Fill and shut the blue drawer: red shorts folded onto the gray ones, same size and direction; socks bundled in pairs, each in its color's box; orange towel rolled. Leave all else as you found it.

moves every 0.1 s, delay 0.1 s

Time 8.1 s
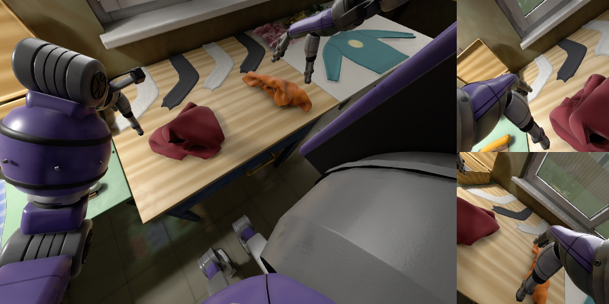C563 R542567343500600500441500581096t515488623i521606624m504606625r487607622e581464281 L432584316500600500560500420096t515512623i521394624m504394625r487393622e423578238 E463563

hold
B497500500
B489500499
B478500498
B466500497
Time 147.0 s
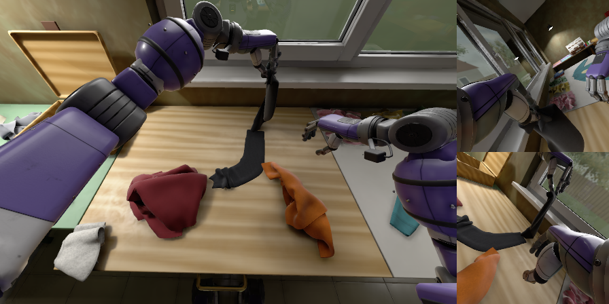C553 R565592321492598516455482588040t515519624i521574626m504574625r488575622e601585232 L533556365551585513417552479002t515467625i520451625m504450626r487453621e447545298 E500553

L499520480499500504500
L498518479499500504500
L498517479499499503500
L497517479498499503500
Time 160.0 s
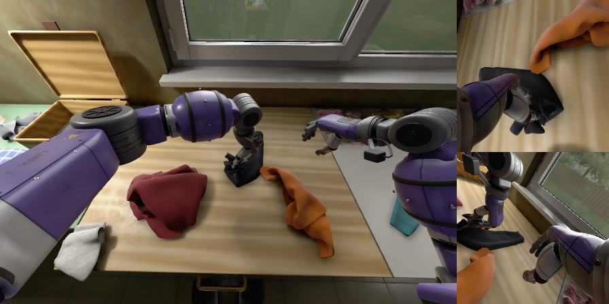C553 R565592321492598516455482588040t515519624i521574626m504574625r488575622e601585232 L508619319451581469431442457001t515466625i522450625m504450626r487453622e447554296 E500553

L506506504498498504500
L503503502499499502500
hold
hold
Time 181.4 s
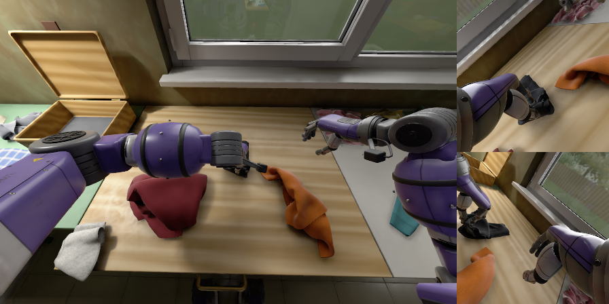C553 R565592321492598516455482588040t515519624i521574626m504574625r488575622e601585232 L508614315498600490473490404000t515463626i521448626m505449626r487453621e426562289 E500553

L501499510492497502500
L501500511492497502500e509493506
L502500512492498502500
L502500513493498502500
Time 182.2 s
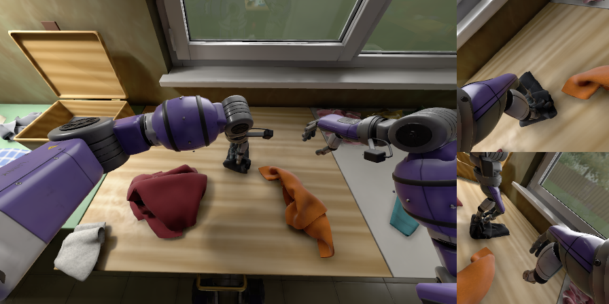C553 R565592321492598516455482588040t515519624i521574626m504574625r488575622e601585232 L509614324494594466482465408000t515463626i521448626m505449626r487453621e436558293 E500553

L502504511492498502500
L502506511492499501500
L501507511492499501500
L501508510493499501500
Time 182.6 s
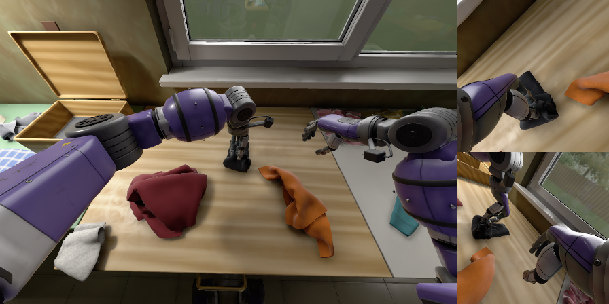C553 R565592321492598516455482588040t515519624i521574626m504574625r488575622e601585232 L510616328492588454485453413000t515463626i521448626m505449626r487453621e442558294 E500553

L501508508494499501500
L501507505495499501500
hold
L500501501
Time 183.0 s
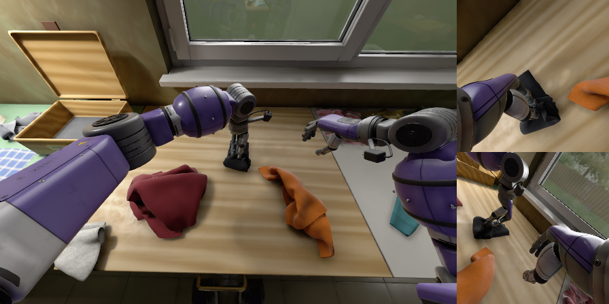C553 R565592321492598516455482588040t515519624i521574626m504574625r488575622e601585232 L510618331492583445487444418000t515463626i521448626m505449626r487453621e449558295 E500553

hold
hold
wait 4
L500500501
L500499503t502485494i499508497m500501498r500496501
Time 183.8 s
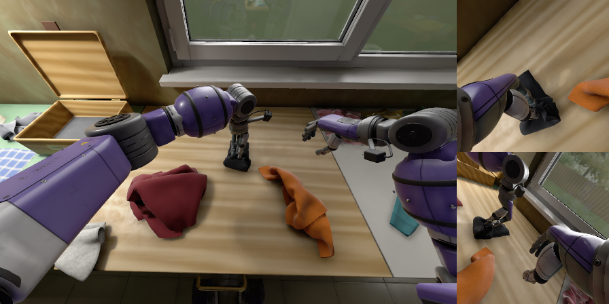C553 R565592321492598516455482588040t515519624i521574626m504574625r488575622e601585232 L510619331492583445487444418000t515463626i521448626m505449626r487453621e449558295 E500553

L500499504t501499498i500494501m499491500r499486502
L500499503t500512499i500483500m499481500r499477500
L501499503t501515499i500480500m500485500r500483500
L501499503t500514500i500484499m500488500r501492499
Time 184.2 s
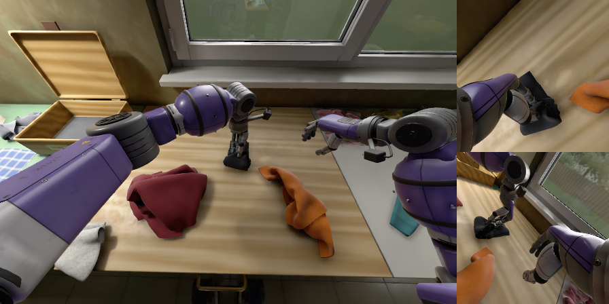C553 R565592321492598516455482588040t515519624i521574626m504574625r488575622e601585232 L510618333492583445488444418017t515469625i521439627m504435625r487435622e450557295 E500553

Lt500506500i500492499r501495499
Lm500497500
Lr500497500
hold
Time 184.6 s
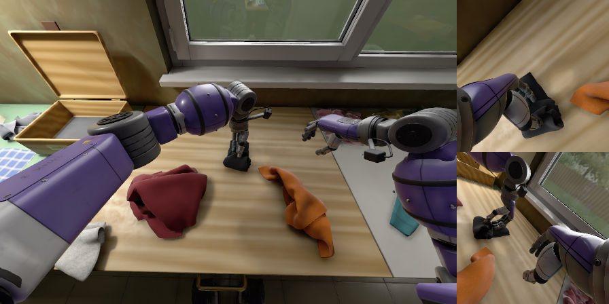C553 R565592321492598516455482588040t515519624i521574626m504574625r488575622e601585232 L511618333492583445487444418036t515479625i521428625m504428625r488428622e451557295 E500553

hold
L500495500503500500500t500502500i500498500m500498500r500497500
L500490499506500499500t500504500i500496500m500495500r500495500
L499486498509500498500i500496500m500496500e482494502
L499485498511500498500e481493501
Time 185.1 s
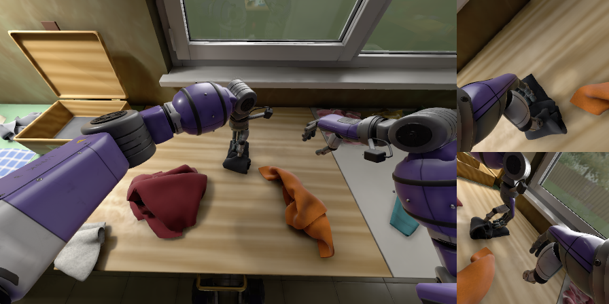C553 R565592321492598516455482588040t515519624i521574626m504574625r488575622e601585232 L511615333492586450487450415042t515482625i521425625m504424625r488424622e449556295 E500553

L500487498511500498500e483495500
L500490498511500498500
L499492497512500498500
L499492496512500499500
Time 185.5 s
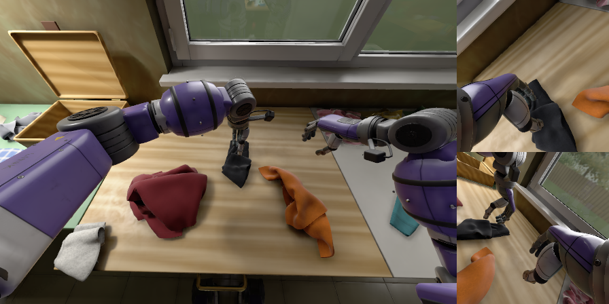C553 R565592321492598516455482588040t515519624i521574626m504574625r488575622e601585232 L510610333495594466486466407045t515483625i521423625m504423625r488423622e441554295 E500553

L499493495511500499500
L500494494511500498500
L499495493511500498500
L499496492512500498500
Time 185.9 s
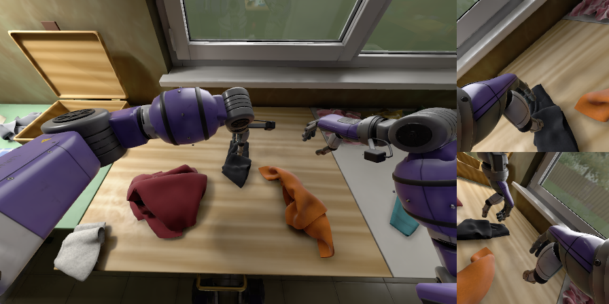C553 R565592321492598516455482588040t515519624i521574626m504574625r488575622e601585232 L510607331498599484485484403045t515483625i521423625m504423625r488423622e435555294 E500553

L499497492512500499500
L499497492511500499500
L499498493509500499500
L500500494506500499500
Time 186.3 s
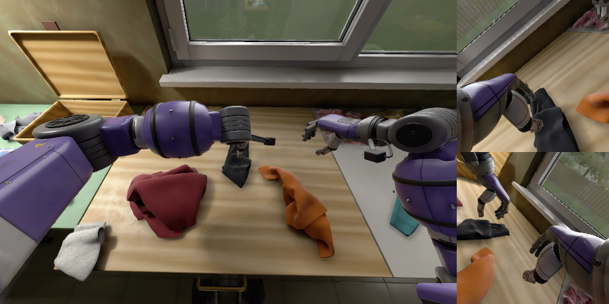C553 R565592321492598516455482588040t515519624i521574626m504574625r488575622e601585232 L510606329500600501485501401045t515483625i521423625m504423625r488423622e431556292 E500553

L500501497503500499500
hold
hold
hold
L498501492501503500500t500499500i500502500m500501500r500502500e494497499
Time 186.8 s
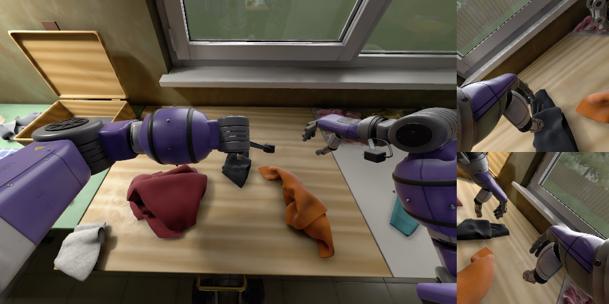C553 R565592321492598516455482588040t515519624i521574626m504574625r488575622e601585232 L510606328501600505485506401045t515483625i521423625m504423625r488423622e430558292 E500553

L496503483503507500500
L494507477504511499500i500501500m500501500r500501500
L494513474505513498500
L496518476505512498500
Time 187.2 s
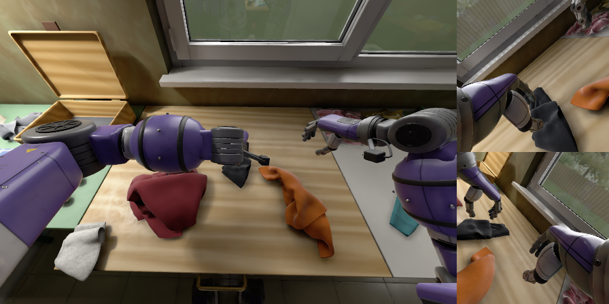C553 R565592321492598516455482588040t515519624i521574626m504574625r488575622e601585232 L508608322502600509475509404043t515482625i521425625m504424625r488424622e425558290 E500553

L498522480505511499500e487510489
L500522486503508499500e492509492
L500520491502505499500
L500513495
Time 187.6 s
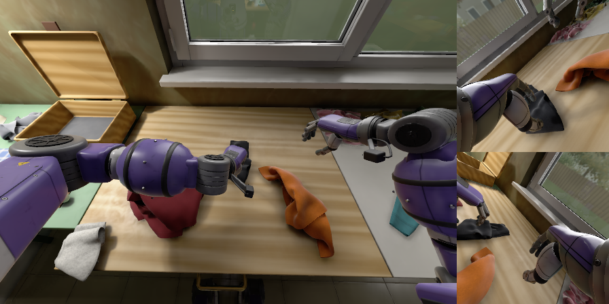C553 R565592321492598516455482588040t515519624i521574626m504574625r488575622e601585232 L507616313507599515460517410042t515482625i521425625m504424625r488424622e419563285 E500553

hold
hold
hold
L500506500
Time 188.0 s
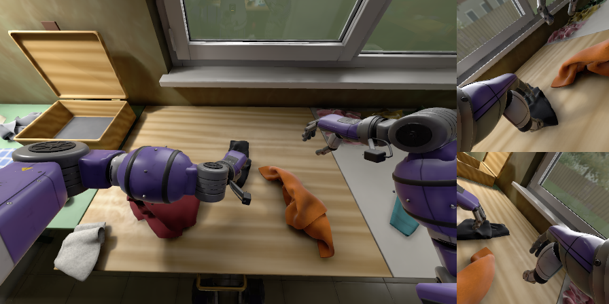C553 R565592321492598516455482588040t515519624i521574626m504574625r488575622e601585232 L507619312507598516459518411042t515482625i521425625m504424625r488424622e418565284 E500553

L500512500
L500515500
L500513501
L500508500
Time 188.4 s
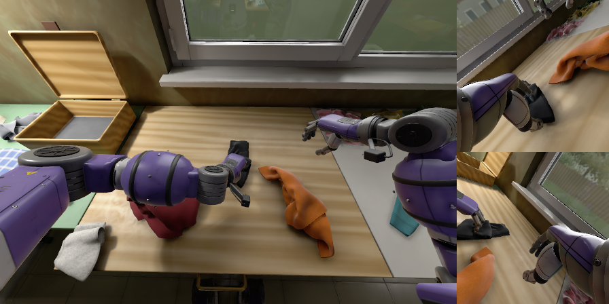C553 R565592321492598516455482588040t515519624i521574626m504574625r488575622e601585232 L507624312507598516459518411042t515482625i521425625m504424625r488424622e419567283 E500553

hold
hold
Lt500497500i500503500m500502501r500503500
Lt500495500i500505500m500504501r500505500
Lt500495500i500505500m500505500r500505500
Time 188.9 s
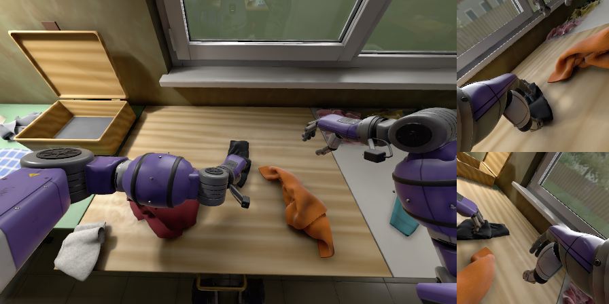C553 R565592321492598516455482588040t515519624i521574626m504574625r488575622e601585232 L508625312507598516459518411040t515480625i521426626m504426625r488426622e419568282 E500553

Lt500495500i500506500m500506500r500505500
Lt500495500i500506500m500506500r500505500
Lt500495500i500506500m500505500r500505500
Lt500495500i500507500m500506500r500505500
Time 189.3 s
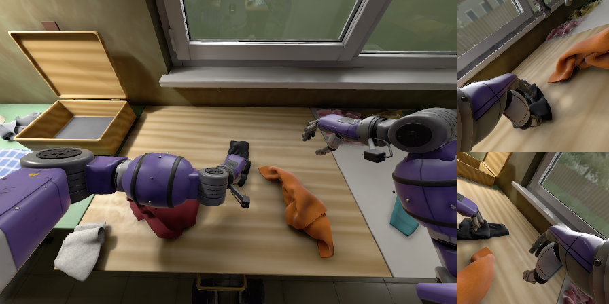C553 R565592321492598516455482588040t515519624i521574626m504574625r488575622e601585232 L508625312507598517459518411028t515475625i521432626m504431626r488432622e419568282 E500553

Lt500494500i500507500m500506500r500506500
Lt500494499i500508499m500506499r500506500
L499503499t500494499i500508499m500506499r500506500
Lt500494499i500508499m500506499r500506500
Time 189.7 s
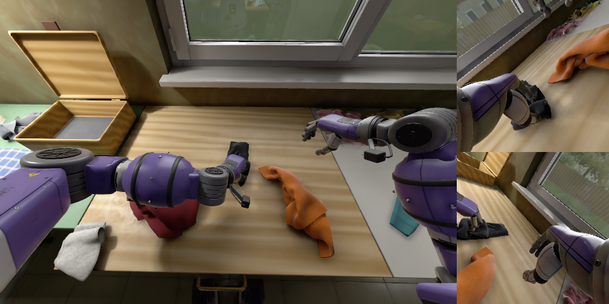C553 R565592321492598516455482588040t515519624i521574626m504574625r488575622e601585232 L508625312508598517459518411017t515469625i521439626m504436625r488439622e419568282 E500553

Li500507499m500505500r500506499
Li500502499m500505500r500506499
Lt499495500m500505500r500506500
Lt499494500m500501500r500505500
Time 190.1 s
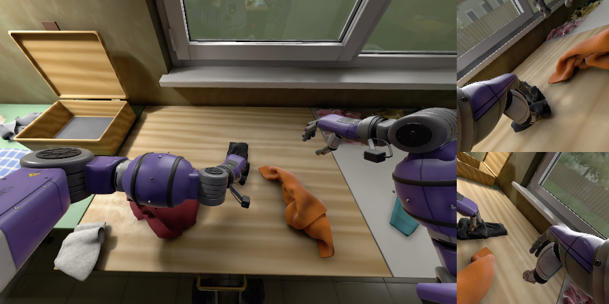C553 R565592321492598516455482588040t515519624i521574626m504574625r488575622e601585232 L508625312508598517459519411012t516468625i521441626m504440626r487445622e419568282 E500553

Lt499493499r500506500
Lt500492499r500506499
Lt500495498i500503499m501502499r500499499
Lt500490497i499506498m501504499
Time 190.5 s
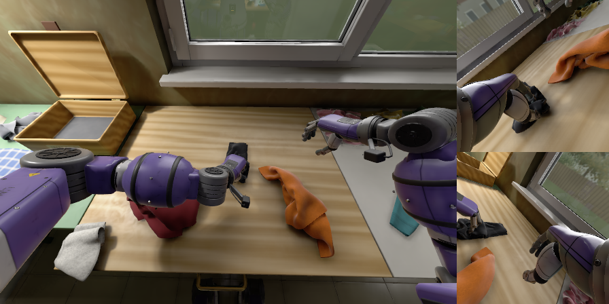C553 R565592321492598516455482588040t515519624i521574626m504574625r488575622e601585232 L508625312508598517459518411009t516464625i521440626m504439626r487450623e419568282 E500553

Lt501485495i499510497m500506498
Lt501484495i499510497m500506498
hold
hold
L498499493497499501500
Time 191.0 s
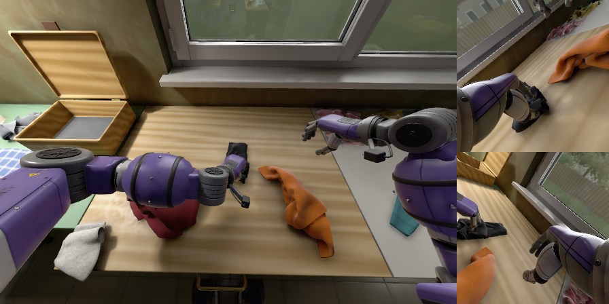C553 R565592321492598516455482588040t515519624i521574626m504574625r488575622e601585232 L508625312508598517459518411006t516461624i521441626m504441625r487447622e419568282 E500553

L497494486495497502500r501501500e501496503
L498489484494496502500e503494505
L499485486493496503500i500510497
L500481494492496503500r500501500
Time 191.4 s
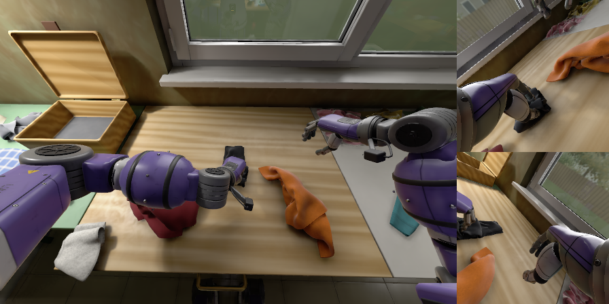C553 R565592321492598516455482588040t515519624i521574626m504574625r488575622e601585232 L507621307505599510462511408005t516461624i521441626m504442625r488447622e419567283 E500553

L501478502492496503500
L501478506491496504500m500505498
L501481508491496504500t501485494
L501487512491496503500i499510496
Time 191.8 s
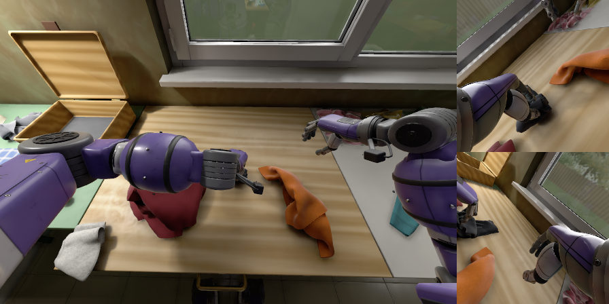C553 R565592321492598516455482588040t515519624i521574626m504574625r488575622e601585232 L507612307499600498468498405005t516462625i521442626m504442625r488448622e422562287 E500553

L502492516491496502500e509488509
L503495522491495502500e511488509
L504496528492495502500
L505497531492496502500
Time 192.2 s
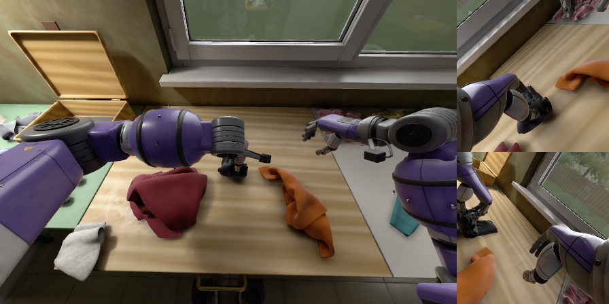C553 R565592321492598516455482588040t515519624i521574626m504574625r488575622e601585232 L508609315496599484475483405005t515462624i521442625m504442625r488448622e426557291 E500553

L505499531492496502500
L505500529492496502500
L504502526493497502500
L503507525493498501500
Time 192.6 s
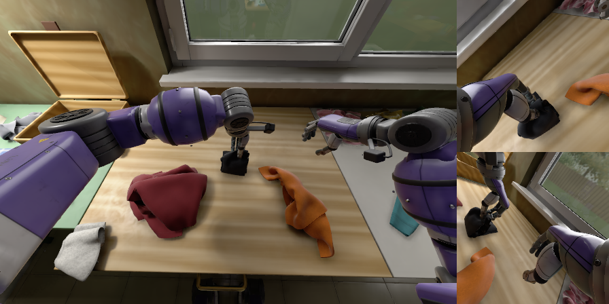C553 R565592321492598516455482588040t515519624i521574626m504574625r488575622e601585232 L510609327494596471481470406005t515462624i521442625m504442625r488448622e434554294 E500553

L503511525494498501500
L503515523494498501500
L502517522494498501500
L502515518495498501500
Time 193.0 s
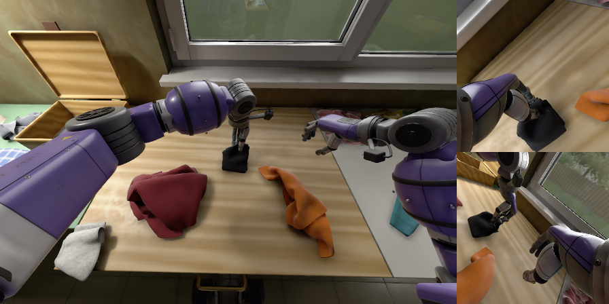C553 R565592321492598516455482588040t515519624i521574626m504574625r488575622e601585232 L511614337493592461484460410005t515462624i521443625m504443625r488448622e444555295 E500553

L501512513497498501500
L501506506499499500500
L500502502
hold
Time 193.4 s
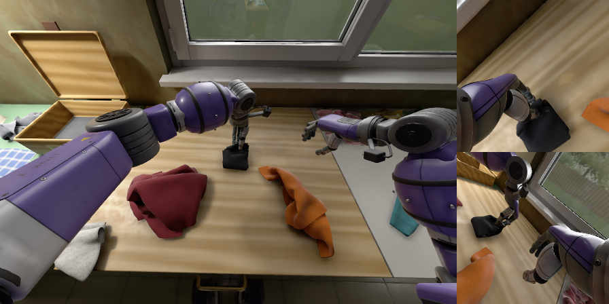C553 R565592321492598516455482588040t515519624i521574626m504574625r488575622e601585232 L512618341494590456486456411005t515462624i521442625m504443625r488448622e451555295 E500553

hold
L500500501t501485495i500509497m501504499
L501500502t501492497i500503499m501499500r500495500
L501499502t500506499i500493500m500491500r499486500
L501499502t500515500i500486500m500487500r500482500
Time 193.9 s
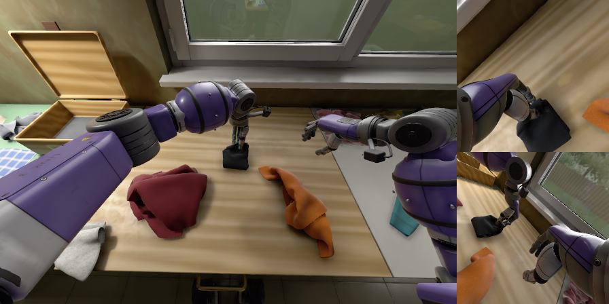C553 R565592321492598516455482588040t515519624i521574626m504574625r488575622e601585232 L512618342494590457486456411005t515462625i521442625m504442625r488447622e451556295 E500553

L500500502t500517500i500486500m500488500r500489499
Li500492500r500492500
Lt500504500m500498500r500496500
hold
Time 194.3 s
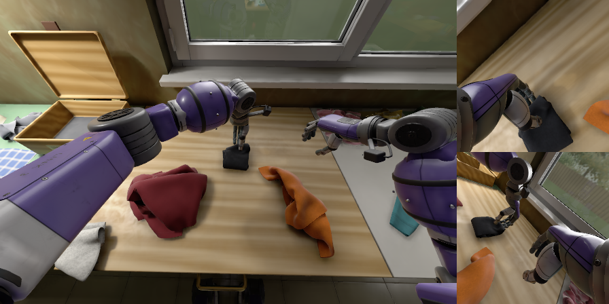C553 R565592321492598516455482588040t515519624i521574626m504574625r488575622e601585232 L512618343494590457486456411035t515478624i521428625m504428625r487430621e452555295 E500553

hold
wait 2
L500499500m500499500
L500496499503500500500t500506500i500494500m500494500r500494500
L500491499505499500500t500512500i500489500m500488500r500488500e489494502
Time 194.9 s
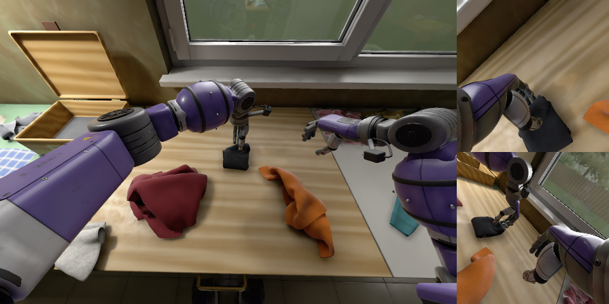C553 R565592321492598516455482588040t515519624i521574626m504574625r488575622e601585232 L512617343494590457486457411037t515479624i521427625m504427625r487427622e452555295 E500553

L500488499508499499500t500516500i500485500m500485500r500486500
L500487498510499498500t500517500i500483500m500483500r500484500
L499488498510499498500t500516500i500483500m500483500r500483500
L499492498510499499500t500517499i500484499m500483500r500484500
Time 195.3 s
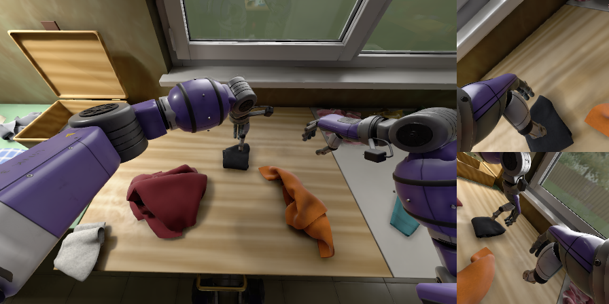C553 R565592321492598516455482588040t515519624i521574626m504574625r488575622e601585232 L512612342496595469487469406076t515498625i521407626m504407625r487408622e446553296 E500553

L499495496510499499500r500489500
L498496494510498499500
L495497493510498499500
L494497491510498499500
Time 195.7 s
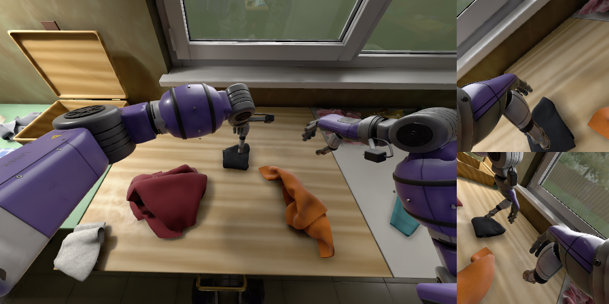C553 R565592321492598516455482588040t515519624i521574626m504574625r488575622e601585232 L511610341498599485489484402096t515512623i521395624m504394625r487394622e440553295 E500553

L493498489510498499500
L492499489510498499500
L494500491508499499500
L495500493505500500500
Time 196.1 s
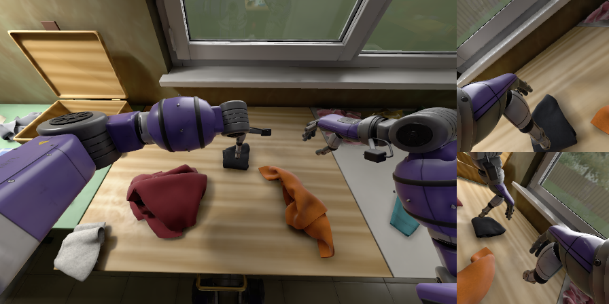C553 R565592321492598516455482588040t515519624i521574626m504574625r488575622e601585232 L508609337500600500492500400096t515512623i521395624m504394625r487394622e433555293 E500553

L497500496503500500500e496497499
Le499498500
hold
hold
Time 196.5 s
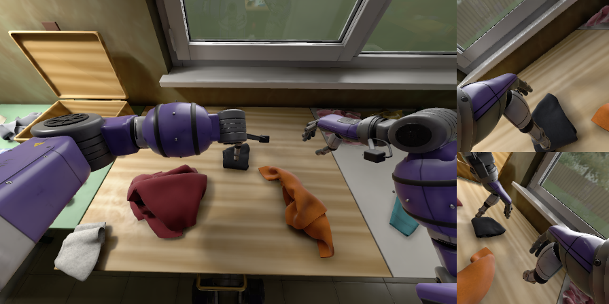C553 R565592321492598516455482588040t515519624i521574626m504574625r488575622e601585232 L507609336501600504492504400096t515512623i521395624m504394625r487394622e430556292 E500553

hold
hold
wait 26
L500506498500498500500
L499513496500496500500
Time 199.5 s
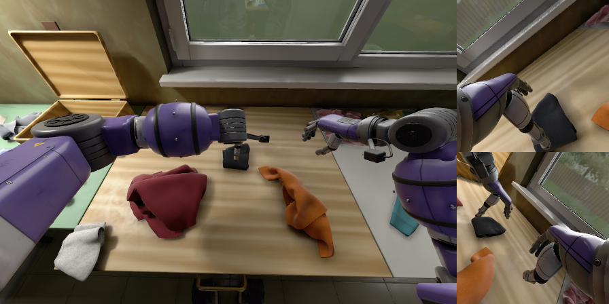C553 R565592321492598516455482588040t515519624i521574626m504574625r488575622e601585232 L507609336501600504492504400096t515512623i521395624m504394625r487394622e430556292 E500553

L499520496500496500500
L499523497500496500500
L500525497500497500500e505510497
L500524499
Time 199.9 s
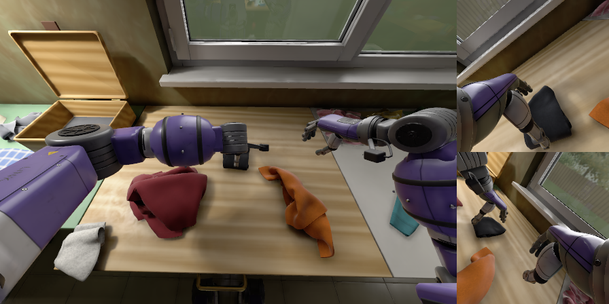C553 R565592321492598516455482588040t515519624i521574626m504574625r488575622e601585232 L507618334500600504498504400096t515512623i521395624m504394625r487394622e432561291 E500553

L500520500
L500515500
L500507500500500500500
hold
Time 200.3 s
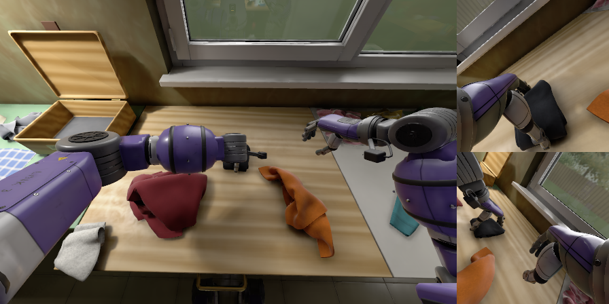C553 R565592321492598516455482588040t515519624i521574626m504574625r488575622e601585232 L507626334500600504499504400096t515512623i521395624m504394625r487394622e433564290 E500553

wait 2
Lt500490502i500509501m500505500r500505500
Lt500485502i500514501m500511500r500510500
Lt500485501i500514501m500512500r500511499
Lt500489500i500512500m500512500r500511499
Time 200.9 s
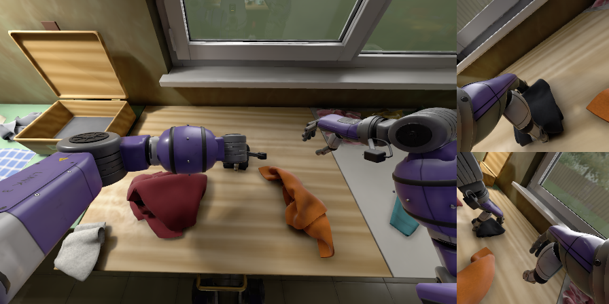C553 R565592321492598516455482588040t515519624i521574626m504574625r488575622e601585232 L507626334500600504499504400082t515501625i521406625m504402625r487401622e433565289 E500553

Lt500490500i500512500m500512500r500511500
Lt500488500i500511500m500512500r500513500
Lt500488500i500512500m500512500r500513500
Lt500490500i500510500m500512500r500512500
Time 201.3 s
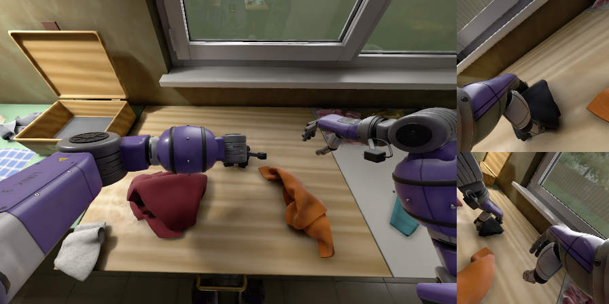C553 R565592321492598516455482588040t515519624i521574626m504574625r488575622e601585232 L507626334500600504499504400055t515488625i521420626m504417626r487417621e433565289 E500553

Lt500491500i500506500m500507500r500505500
Lt500497500i500503500m500505500r500505500
L500501500t500496500m500504500r500504500
Lt500498499i500503499m500501499r500507500
